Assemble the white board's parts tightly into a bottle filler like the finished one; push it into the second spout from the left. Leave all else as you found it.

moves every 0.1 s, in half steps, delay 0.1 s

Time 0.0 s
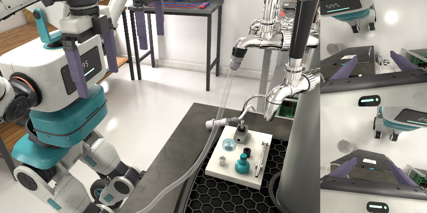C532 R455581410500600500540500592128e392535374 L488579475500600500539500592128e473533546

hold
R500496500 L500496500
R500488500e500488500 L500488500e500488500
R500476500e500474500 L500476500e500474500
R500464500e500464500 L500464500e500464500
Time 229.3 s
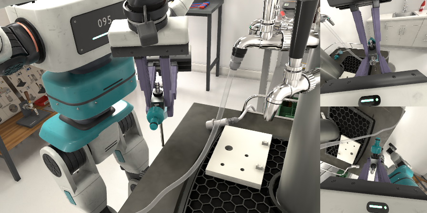C532 R492576373503598520401501512026e417513342 L492582371488543411401500513032e538511481

hold
hold
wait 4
L499508501
L499514501
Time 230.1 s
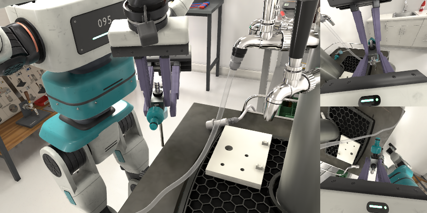C532 R492576373503598520401500512026e417513342 L492582371489543411401500512043e538511481

L500514500
L500510500
L500506500
hold
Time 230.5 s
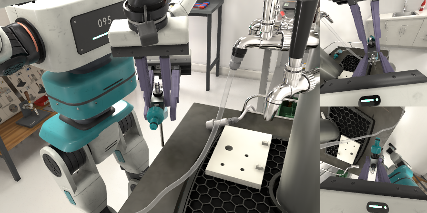C532 R492576373503598520401500512026e417513342 L492584372489543411401500512043e539514480

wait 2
L500500500500500500460
L500500500500500500460
L500500500500500500460
hold
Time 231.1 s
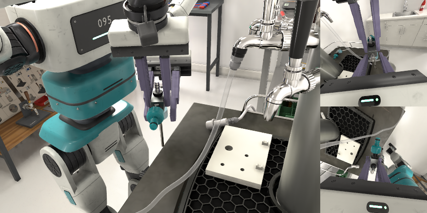C532 R492576373503598520401500512026e417513342 L492585372489543411401500512038e540514480

L500498500500500500468
hold
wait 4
L500494500
L501490499
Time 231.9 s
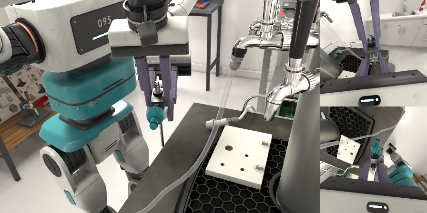C532 R492576373503598520401501512026e417513342 L492585372488543411401499513032e539514480

L501486499
L501482499
L501480499
L499478499
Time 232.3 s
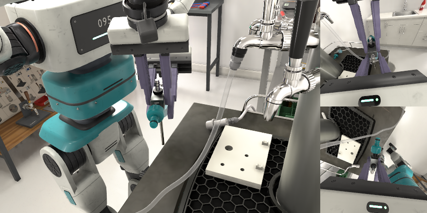C532 R492575373503598520401501512026e417513342 L492583372488544411401499513032e538512481

L499478499
L500478500
L500482500
R500512500499500501500 L501478499
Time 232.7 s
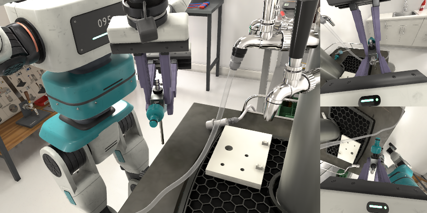C532 R492574373503598521401501512026e417513343 L492580372489544411401500512032e537509482

hold
hold
L499494499
L499502499
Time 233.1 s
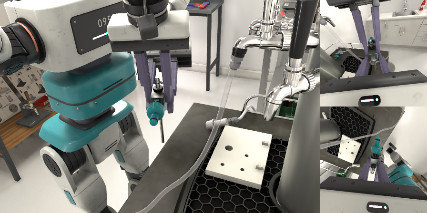C532 R492573373503598521401501512026e417513343 L492580371489545411401500513032e536508482

L500506500
L499508501
L499506501
hold
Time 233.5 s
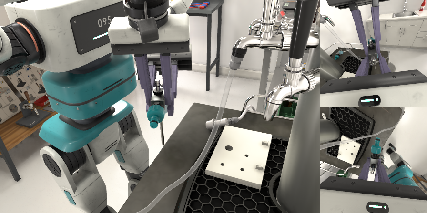C532 R492575373503598520401500512026e417513343 L492581371489543411401500513032e538511482

hold
R497506503500500500538
hold
hold
hold
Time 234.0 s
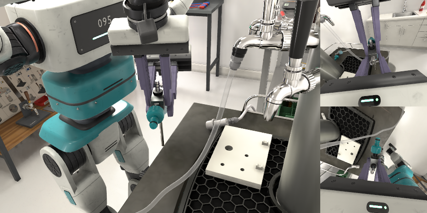C532 R492575373503598519401501512026e417513343 L492582371488543411401500513032e538511481

hold
hold
R501496499
R500474494
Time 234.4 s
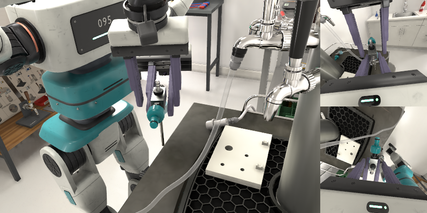C532 R492576373503598520401500512064e417513342 L492581371489543411401500513032e538511482

R496450490
R488428481
R473418471
R439440458
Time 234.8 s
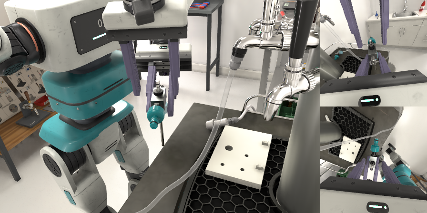C532 R491566371503598520401501512064e416511344 L492582371488543411401500513032e538511482

R411472449 L501498501
R401492447 L517496503503498503500
R411498454 L539494507504498504500
R432500465e439520494 L562490511505496506500
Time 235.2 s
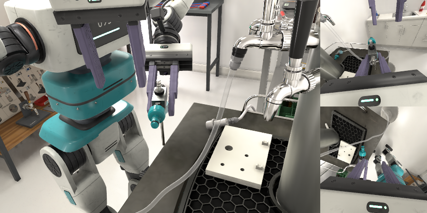C532 R474557360504598520401501512064e400513341 L493581372488544411401499512032e538511483

R451502474 L577488516508496509500
R474502486 L587486517510496510500
R490502495 L596484518511494512500
L597484519512494510500
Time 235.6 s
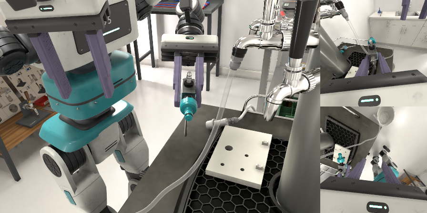C532 R463557354503598520401501512064e390517339 L509579375488548413401492510032e539508495

L593482518511494509500
L577474513508494506500
L558468506507496505500
L533468500
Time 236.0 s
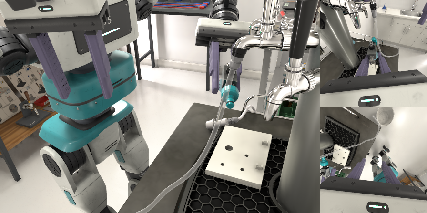C532 R463557354503598520401500512064e390517339 L529575379487554417401484505032e535502501

L512470495500498500500
L502482496
L500494500
hold
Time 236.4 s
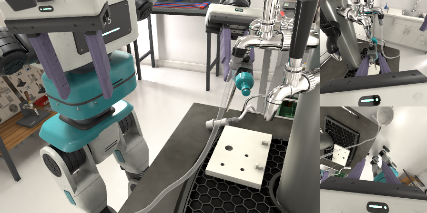C532 R463557354503598520401500512064e390517339 L533569378487555418402483503032e531498501

hold
hold
L500496500
L503490500
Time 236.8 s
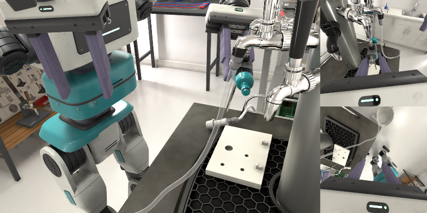C532 R463557354503598520401500512064e390517339 L533569378487555417402483503032e531499501

L503488500
L500490500
L500490500
L501490499
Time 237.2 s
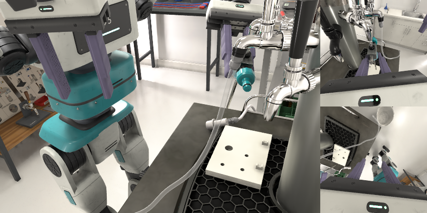C532 R463557354503598520401500512064e390517339 L534567378487555417402483503032e530498501

L501490499
L501490499
L501490499
L501490499
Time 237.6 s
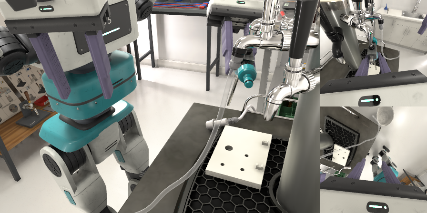C532 R463557354503598520401500512064e390517339 L534565378487555417402483503032e529497501

L501490499
hold
hold
L501494499
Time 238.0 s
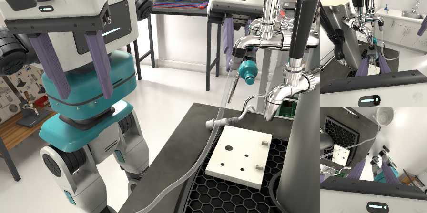C532 R463557354503598520401500512064e390517339 L534563378487555417402483503032e528496501

L501488499
L501484499499500501500
L503484497
L504482496494498500500e505506509
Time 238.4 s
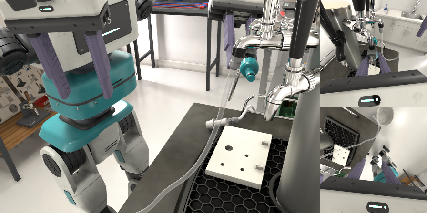C532 R463558354503598520401500512064e390517339 L534562378487555418402482504032e527495501

L504476496e508508514
L507472496e505504512
L507468496492498500500e502502511
Le502502511
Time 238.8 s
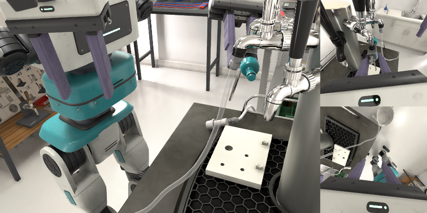C532 R463557354503598520401500512064e390517339 L535561378487555418402482504032e528496501

hold
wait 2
L504476496494498500500
L503482497
L501488499497498500500
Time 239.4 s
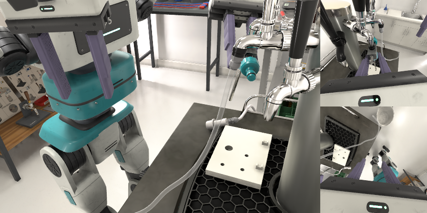C532 R463557354503598520401500512064e390517339 L535561378487555418402482504032e527496501

R499500501 L501492499
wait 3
L500498500500500500500
hold
hold
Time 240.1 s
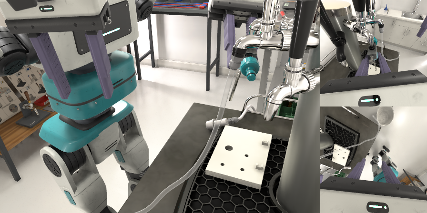C532 R463557354503598520401500512064e390517339 L535561378487555418402482503032e528496501

hold
L500500500
hold
hold
hold
L500500500500500500532
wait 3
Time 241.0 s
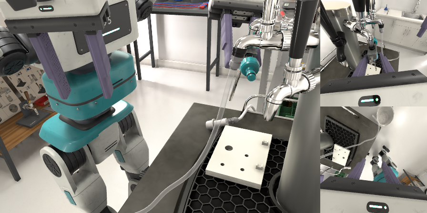C532 R463557354503598520401500512064e390517339 L535561378487555418402482503055e528496501

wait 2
L500498503
L502488514
L506476527499500501500e499500537
L507466543e499502555
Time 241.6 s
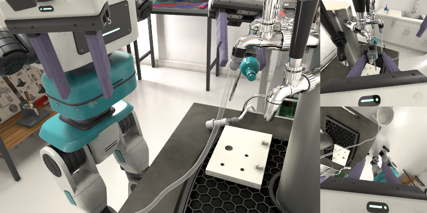C532 R463557354503598520401500512064e390517339 L535560379487555418402482503064e527495502

L508462555500500500500e496504566
L510458564e496512578
L510456567e496518578
L509462560e496518566
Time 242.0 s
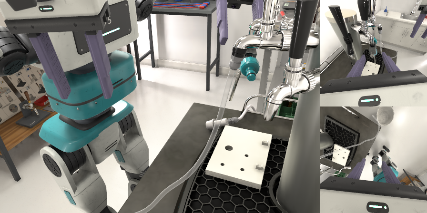C532 R463557354503598520401500512064e390517339 L537552390487554417402482503064e527497517

L507472546e495516548
L502486523e498510524
L501496504
hold
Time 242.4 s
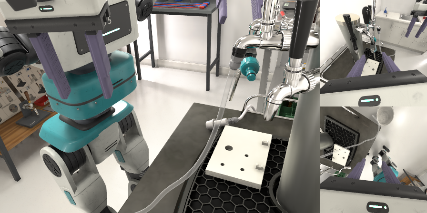C532 R463557354503598520401500512064e390517339 L538546400487554417402482503064e526500528

L500500500
hold
hold
hold
